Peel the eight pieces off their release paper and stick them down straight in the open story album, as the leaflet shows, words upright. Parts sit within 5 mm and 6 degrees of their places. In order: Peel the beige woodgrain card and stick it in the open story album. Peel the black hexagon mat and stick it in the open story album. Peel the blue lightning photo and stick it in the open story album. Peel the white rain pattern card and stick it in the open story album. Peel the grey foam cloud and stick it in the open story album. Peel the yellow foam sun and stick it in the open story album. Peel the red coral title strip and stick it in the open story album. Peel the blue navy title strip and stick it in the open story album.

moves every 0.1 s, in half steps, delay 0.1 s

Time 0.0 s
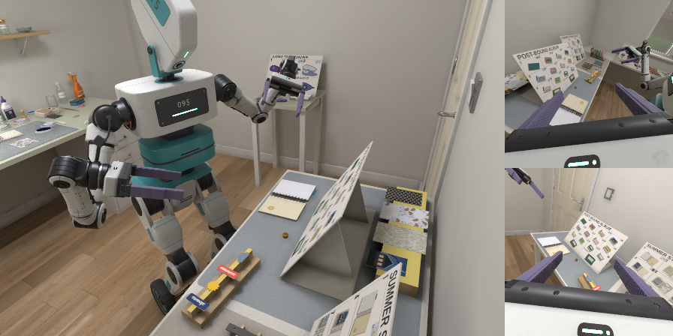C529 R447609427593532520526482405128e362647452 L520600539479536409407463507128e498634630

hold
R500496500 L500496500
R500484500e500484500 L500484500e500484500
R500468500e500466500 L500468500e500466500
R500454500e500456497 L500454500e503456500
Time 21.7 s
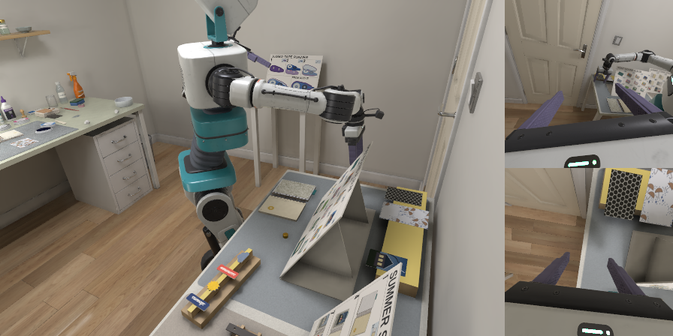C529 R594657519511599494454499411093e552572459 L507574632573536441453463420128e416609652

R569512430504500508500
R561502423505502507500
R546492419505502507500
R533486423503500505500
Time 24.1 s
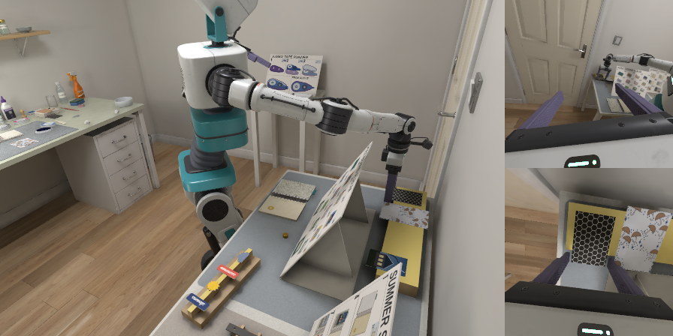C529 R613668490500600500453500412086e550579456 L507574632573536441453463420128e416609652

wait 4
R500498500
R500492500
R500478503
R499466507
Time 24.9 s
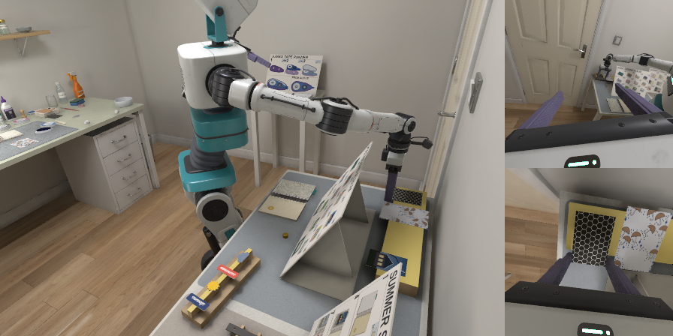C529 R613668490500600500453500412083e550579456 L507575632573536441453463420128e416609652

R498464527
R492468550
R475480570500500503500
R458490579e509490520
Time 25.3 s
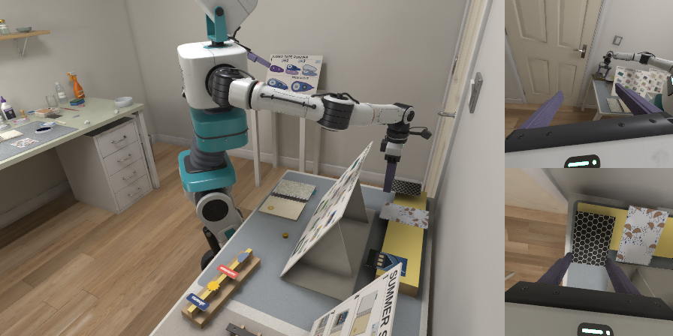C529 R612660496500600500453500412083e551576457 L507574632573536441453463420128e416609652

R437494573500500503500
R419492560
R410490550502498504500
R409488544
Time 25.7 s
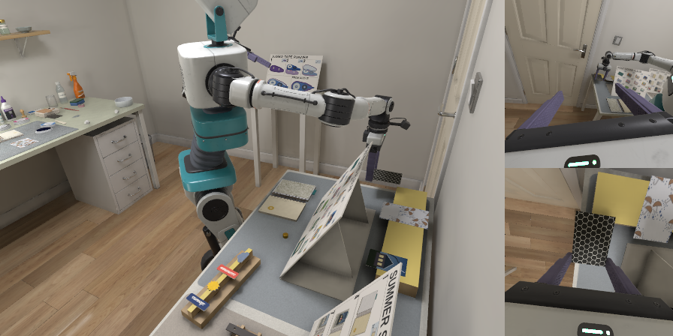C529 R600658512499600500453499412083e551574457 L507575632573536441453463420128e416609652

R407488543502500504500
R404488540503500505500
R404490535
R402494528
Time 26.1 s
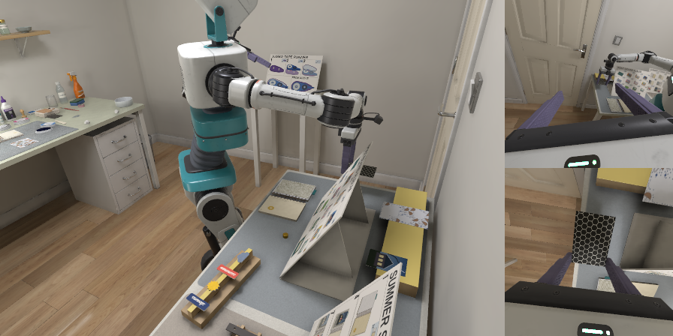C529 R579656521497600501454500411083e550573454 L507575632573535441453463420128e416609652

R400498521502498504500
R398500514e496500492
R397504505501500506500
R399506497
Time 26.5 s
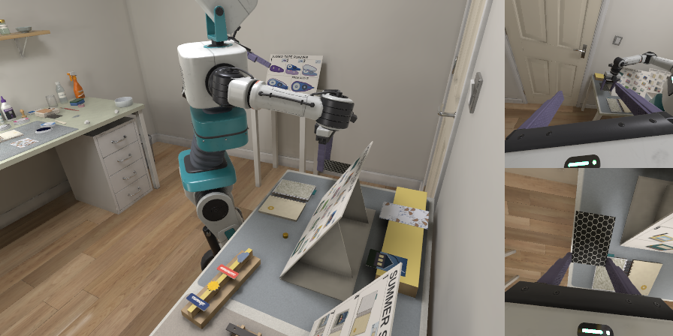C529 R557655526496600503455501411083e549574452 L507574632573535441453463420128e416609652

R398512488
R401514485502498504500
R406516485
R418518486e496516499
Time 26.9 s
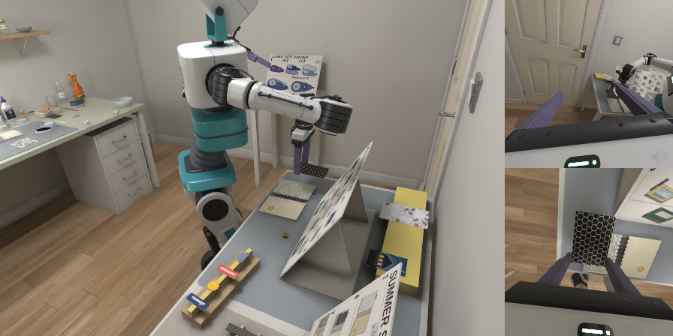C529 R535657525494600503455500411083e547577449 L507575632573535441453463420128e416609652

R438522490500500503500
R461522494
R481514497
hold
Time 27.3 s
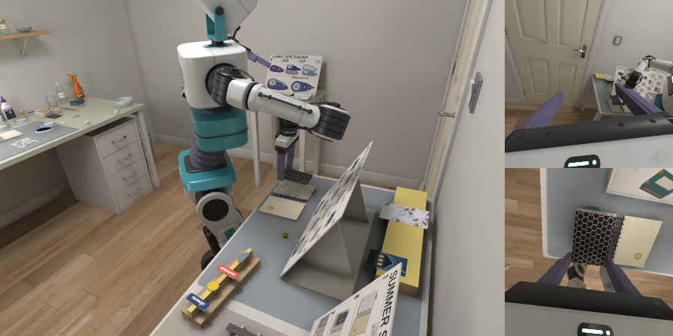C529 R521661522493600504455500411083e546581449 L507575632573535441453463420128e416609652

hold
R500500500
R500504500
R500522500
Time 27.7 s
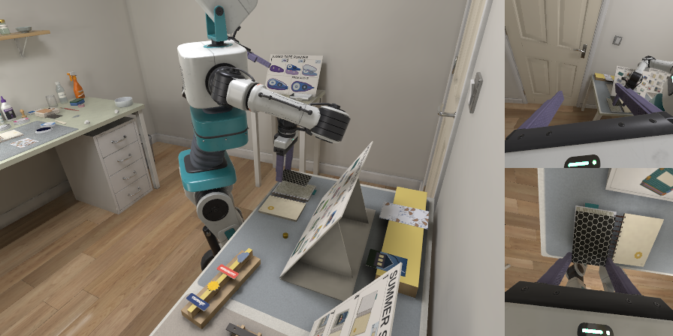C529 R521662522492600504455500411083e546581449 L507575632573536441453463420128e416609652

R500538500500498500500
R500542500
R500538500
R500530500
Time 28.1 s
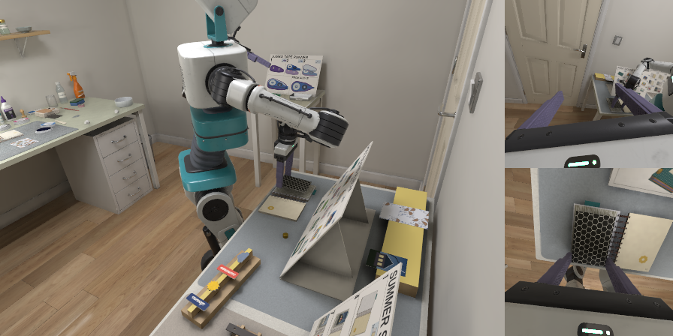C529 R520670522492600503456500410083e545585449 L507575632573536441453463420128e416609652

R501522498501500498510
R500510500501500498506
hold
R500500500
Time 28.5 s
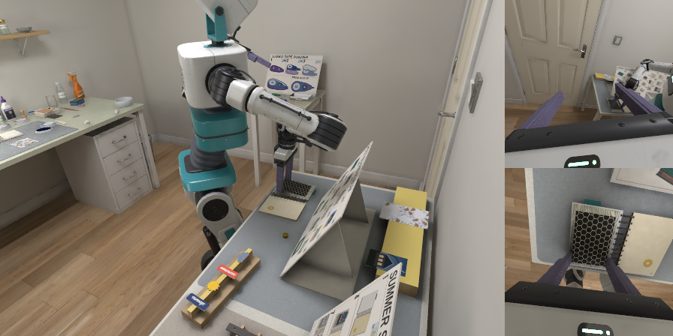C529 R521674522493600504456500410089e544587449 L507574632573536441453463420128e416609652

hold
hold
hold
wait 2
R509496495492500488460e512498523
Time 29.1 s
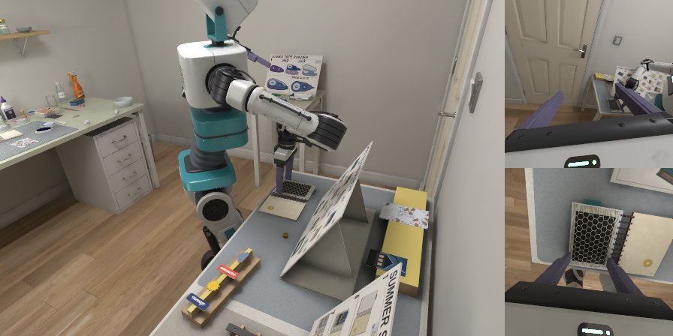C529 R521674522493600504456500410089e544587449 L507575632573536441453463420128e416609652

R519494490485500474460e520500542
R525494489484500469467
R525498489486500467500
R523502488484500469500
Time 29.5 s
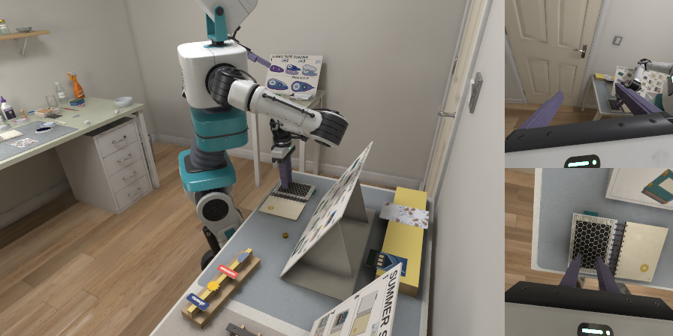C529 R525673520511599494456500410035e547588456 L507574632573535441453463420128e416609652

R522504489486500470500
R515508494490500481500
R504512498
R500510500
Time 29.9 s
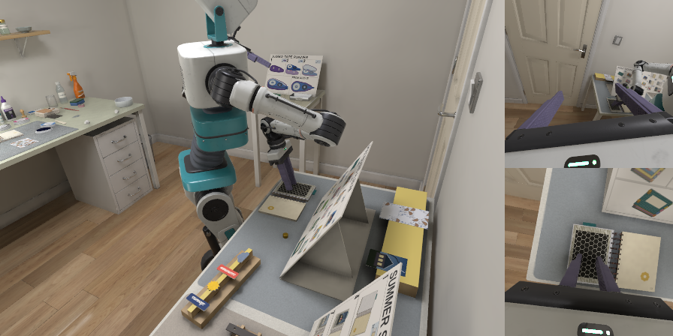C529 R528674519528595486456500410035e548592466 L507575632573536441453463420128e416609652

R501506498500500500500
R512494492500500497500
R530486483498500493500
R549490476496500492500
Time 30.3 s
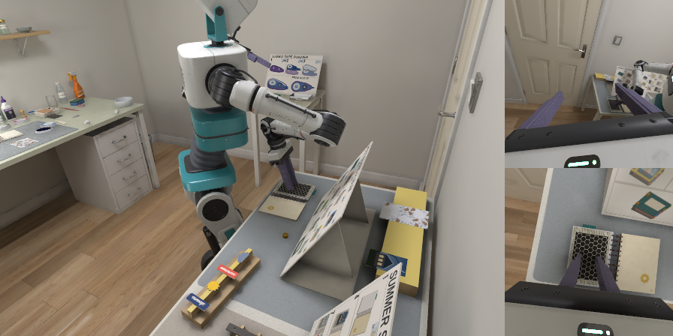C529 R530673518530594486455500410035e548592466 L507575632573535441453463420128e416609652

R556502473495500493500e502476476
R538512482497500495500e501486486
R512514495
hold
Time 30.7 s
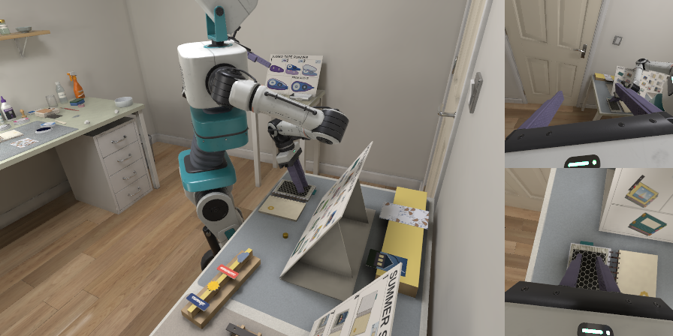C529 R539674513534593483456500410035e549588461 L507574632573536441453463420128e416609652

R500508500
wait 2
R503482500
R510456500500500503540
R532436503502500504540
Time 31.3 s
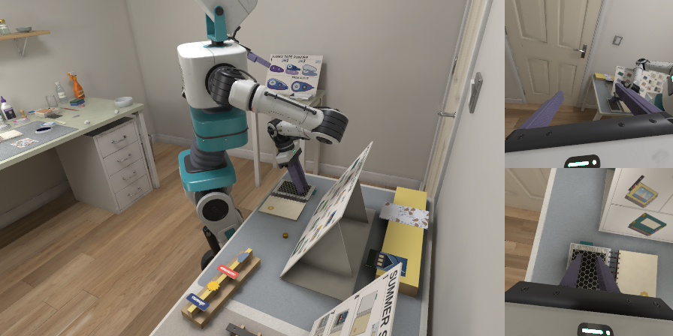C529 R539672513534592483456500410035e549587461 L507575632573535441453463420128e416609652

R555434506503500505540
R578448510503500505540e503444474
R594464513502500504537e504450483
R600476510502502504500
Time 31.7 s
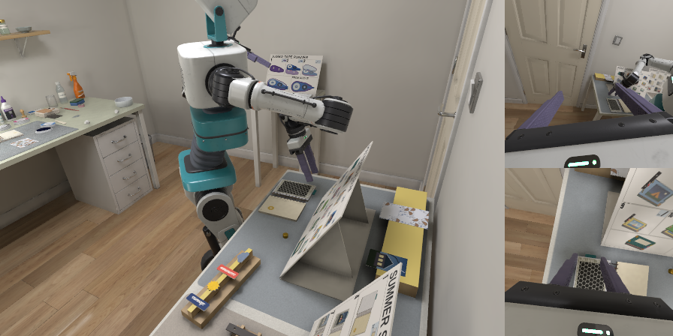C529 R551660514531594485456500410067e550576455 L507574632573535441453463420128e416609652

R603484510503502505500
R603488510503500505500
R603488507503500505500
R602490499503500505500
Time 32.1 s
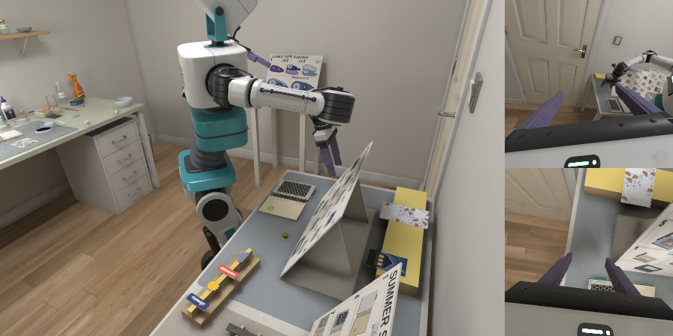C529 R573655516526595486455499411082e550571454 L507574632573536441453463420128e416609652

R601494490503500505500
R599498478505500504500
R596502463505500504500
R590508447503500505500e500498500
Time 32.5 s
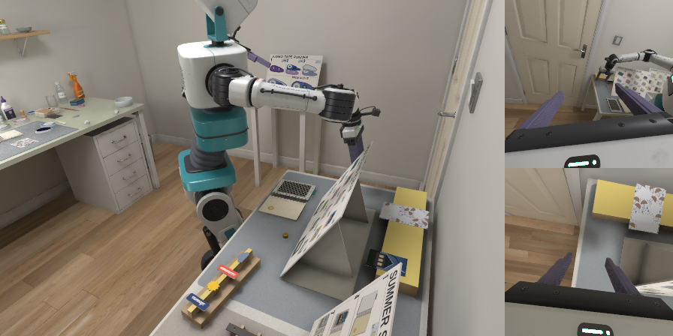C529 R595654514521597488455499411082e551570456 L507575632573536441453463420128e416609652

R581512437503500505500
R570512428503500505500
R559514416503500505500
R541512407505500504500
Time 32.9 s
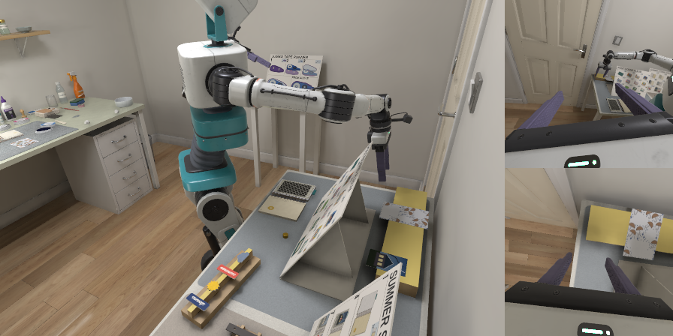C529 R613656501516598491454499411082e551571455 L507575632573535441453463420128e416609652

R521510403505500504500
R496508398502500504500
R475506399501500506500
R457502405503502505500
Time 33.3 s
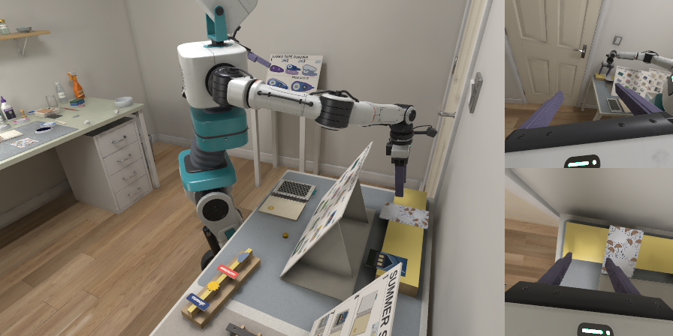C529 R618658480512599494454500411082e547572447 L507575632573535441453463420128e416609652

R446500411505502507500
R442500410502500507500
R441500412502500507500
R441500412504500508500
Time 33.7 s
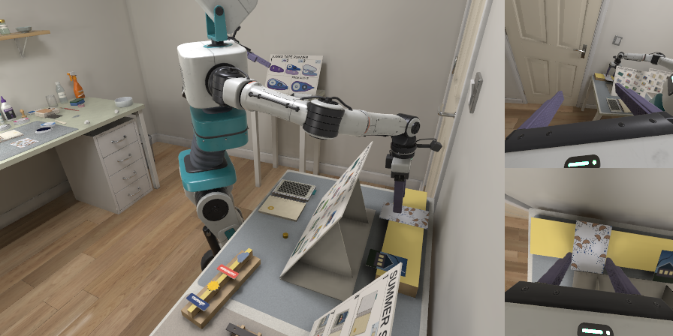C529 R607659459508600496454500411082e536571431 L507574632573535441453463420128e416609652

R442500413504500508500
R442500413502502507500
R441500412502502507500
R442498410503500505500
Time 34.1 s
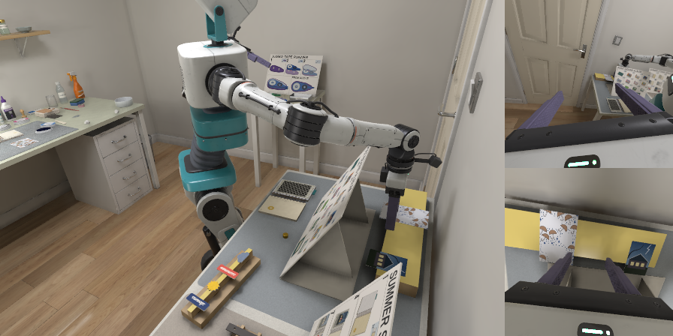C529 R594659440503600498454500411082e524569419 L507574632573535441453463420128e416609652

R443498412503500505500
R445500418502500507500
R452500426501500506500
R463500444502500504500
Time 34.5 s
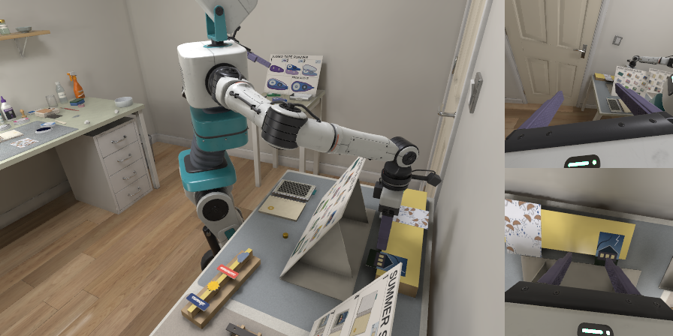C529 R581658421499600501453500412082e512566412 L507574632573535441453463420128e416609652

R474500463
R487500481
R497500495
hold
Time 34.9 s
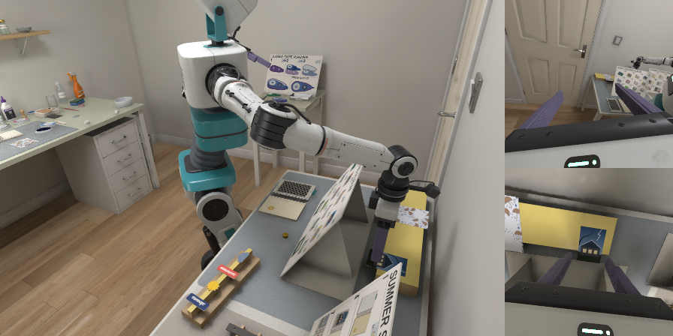C529 R575658412497600502454501411082e507565410 L507574632573535441453463420128e416609652

hold
R492522501499502502500
R486542501
R487546503
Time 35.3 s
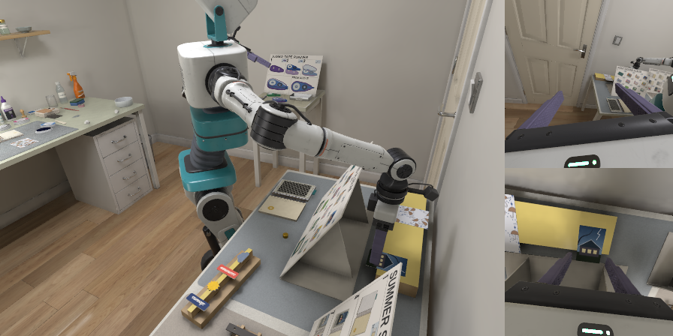C529 R574661412497600501453499412082e507565410 L507575632573535441453463420128e416609652

R494540501
R496532499
R498522499
R500510500
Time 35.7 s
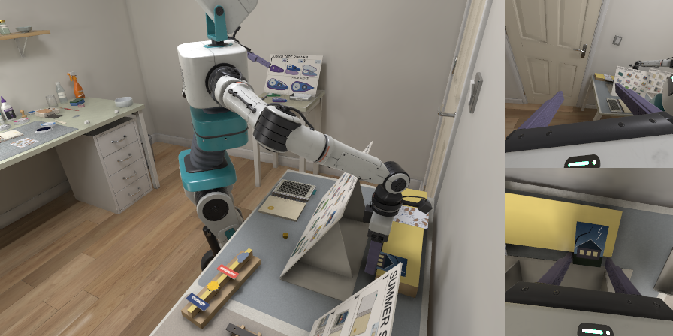C529 R573670413496600501453499412082e509567411 L507575632573536441453463420128e416609652

hold
hold
R500500500500500500477
hold
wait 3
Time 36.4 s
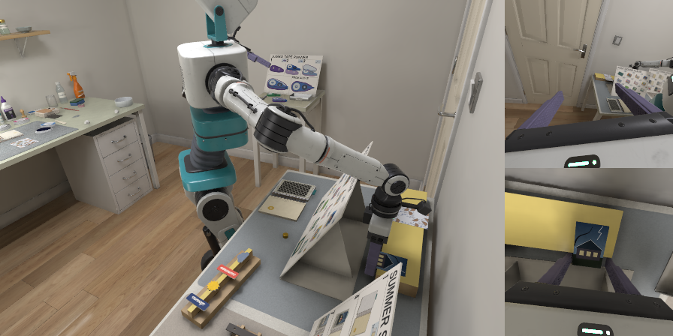C529 R573670413497600501453500412082e509567411 L507575632573536441453463420128e416609652

hold
hold
hold
hold
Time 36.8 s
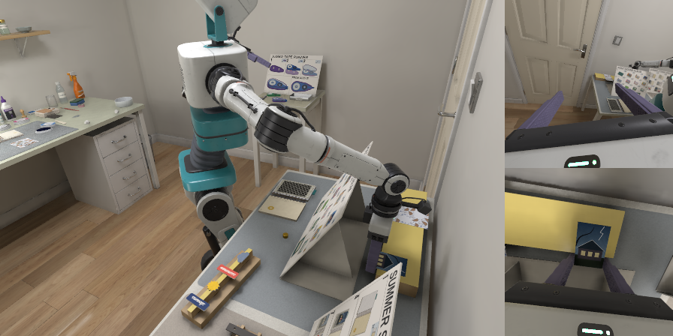C529 R573670413497600502453500412068e509567411 L507575632573535441453463420128e416609652

hold
R498494496
R500488497
R498486499
R500494500
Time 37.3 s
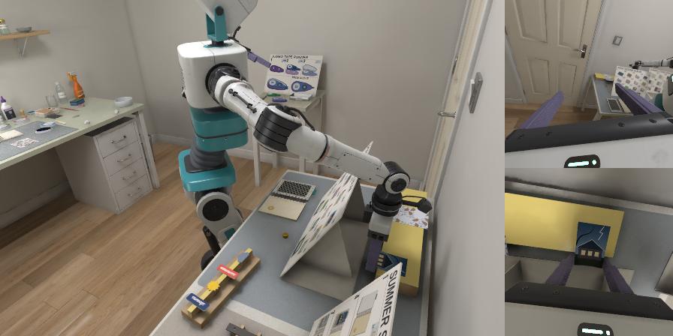C529 R573668413497600501453500412065e509567411 L507574632573535441453463420128e416609652

R502500501
R502496501500500500522
hold
hold
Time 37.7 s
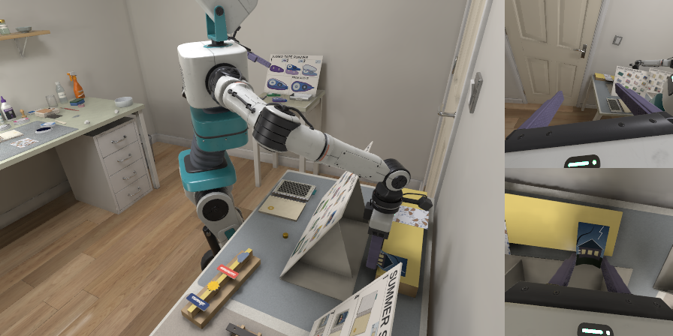C529 R573667413497600501453499412060e508566411 L507575632573535441453463420128e416609652

hold
hold
hold
R498502499
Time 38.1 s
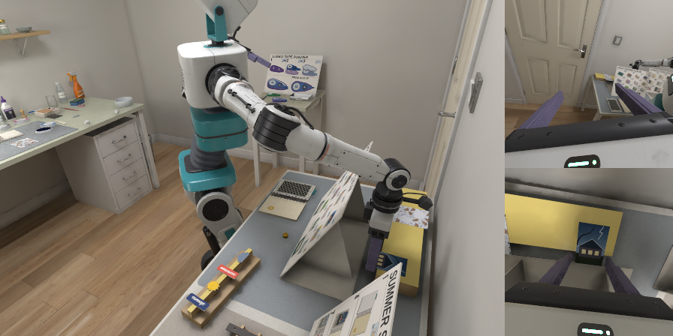C529 R573667413497600501453500412082e508566411 L507574632573536441453463420128e416609652

R498512496
R497522495
R498516496
hold
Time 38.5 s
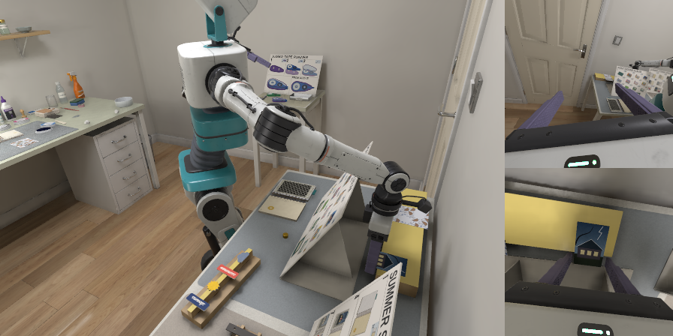C529 R573670413497600501453499412082e509567411 L507574632573536441453463420128e416609652

hold
R500500500500500500476
R500500500
hold
hold
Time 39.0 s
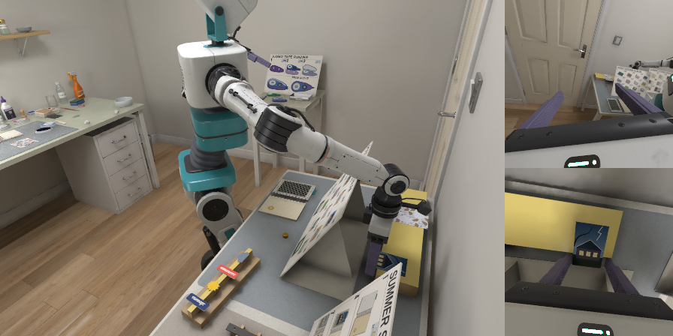C529 R573670413497600502453500412071e509567411 L507575632573536441453463420128e416609652

hold
hold
R497494497
R498488499
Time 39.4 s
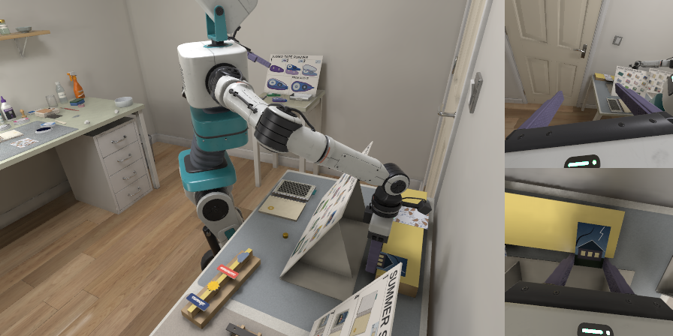C529 R573670413497600502453500412067e509567411 L507575632573536441453463420128e416609652

R498486499
R500494500
hold
hold
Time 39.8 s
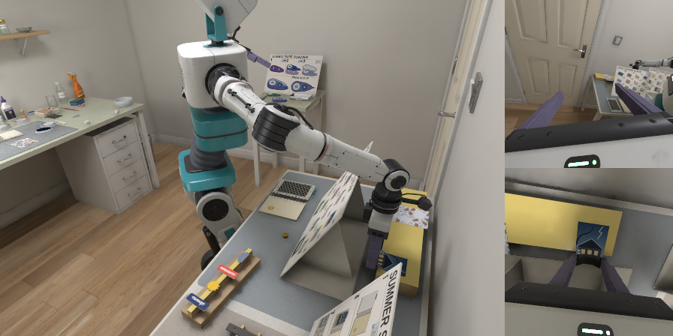C529 R573668413497600501453499412058e508566411 L507575632573536441453463420128e416609652

hold
hold
R500500500500500500524
R500502500
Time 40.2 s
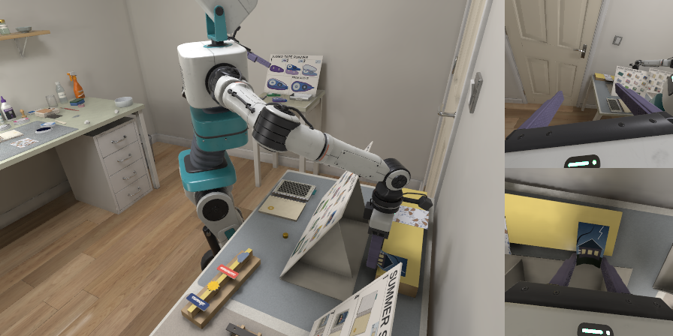C529 R573667413497600501453499412058e508566411 L507574632573536441453463420128e416609652

R502512504
R503522505
R502518504
hold
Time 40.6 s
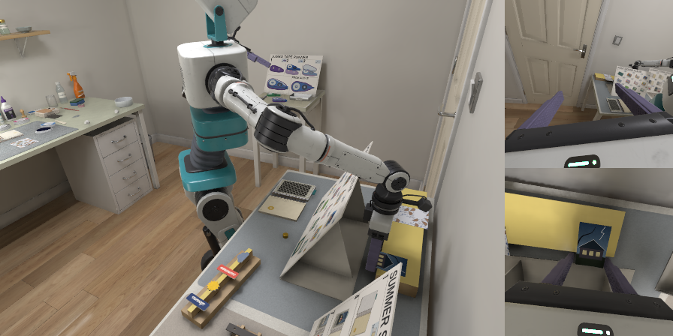C529 R574670414497600501453499412082e509567411 L507575632573536441453463420128e416609652

hold
R500500500500500500476
hold
hold
hold
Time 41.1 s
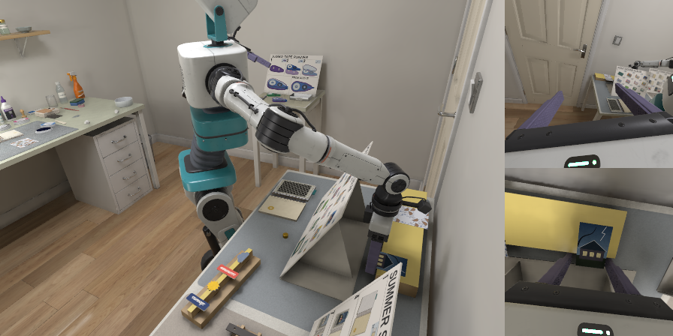C529 R574670414497600501453499412082e510567411 L507575632573536441453463420128e416609652

hold
hold
hold
hold
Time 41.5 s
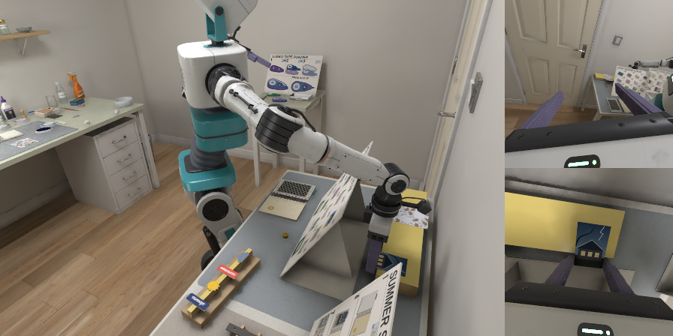C529 R573671413496600501453499412067e510567411 L507574632573536441453463420128e416609652

R502492504
R502486504
R498482499
R498484496
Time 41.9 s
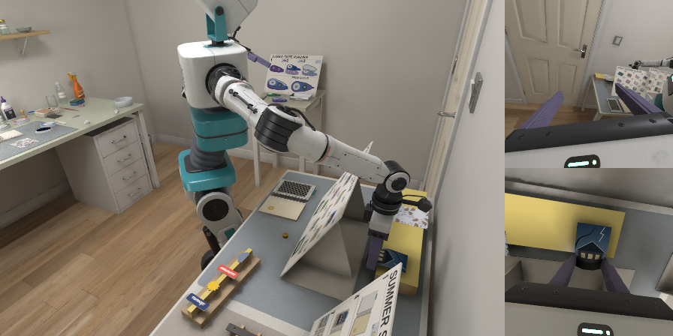C529 R573669414497600501453499412058e509567411 L507575632573535441453463420128e415609652

hold
R500498500500500500524
hold
hold
